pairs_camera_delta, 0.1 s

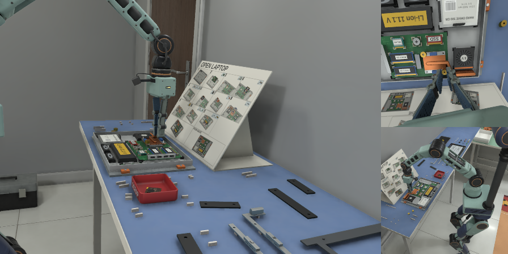R -106 12 1147, -6 97 24, -56 -23 80, 14. Base. Camera 329, 7 -97 -23

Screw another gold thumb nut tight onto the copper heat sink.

position x=+0 y=+0 z=+2 rotation rx=+0.2 ry=+3.1 rz=+0.8 grip=+15 | base forward=+0 left=+0 turn_left=+0.0
